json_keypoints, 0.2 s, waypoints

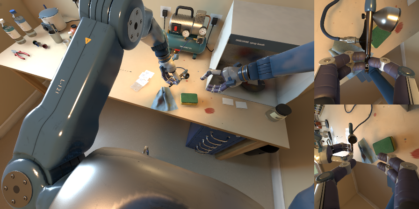R 597 -73 190, 14 66 -73, -10 -73 -68, 45, tips 0 -31 145, 12 31 146, -12 31 147. L 603 84 119, -10 -39 -91, -44 -81 39, 4, tips 0 12 130, 12 -10 131, -12 -9 130. Camera 142 20 676, 48 17 -86, 32 -95 -1
{"right": {"points": [580.4, -152.3, 278.1, 600.1, -48.8, 212.0, 593.4, -96.2, 167.9], "thumb": [0.0, -31.4, 145.1], "index": [11.5, 31.0, 146.4], "middle": [-11.5, 30.7, 146.8]}, "left": {"points": [614.5, 131.3, 229.2, 597.3, 74.5, 124.2, 607.9, 94.1, 114.6], "thumb": [0.0, 12.0, 129.6], "index": [11.5, -9.5, 130.6], "middle": [-11.5, -9.2, 130.4]}}

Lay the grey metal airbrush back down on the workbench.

{"right": {"points": [580.3, -152.2, 279.0, 599.8, -49.0, 212.5, 593.1, -96.6, 168.5], "thumb": [0.0, -31.5, 145.0], "index": [11.5, 30.9, 146.5], "middle": [-11.5, 30.6, 146.9]}, "left": {"points": [633.3, 152.0, 216.6, 617.1, 105.8, 106.6, 629.9, 120.0, 100.6], "thumb": [0.0, -2.1, 119.3], "index": [11.5, 4.1, 122.6], "middle": [-11.5, 3.7, 122.3]}}
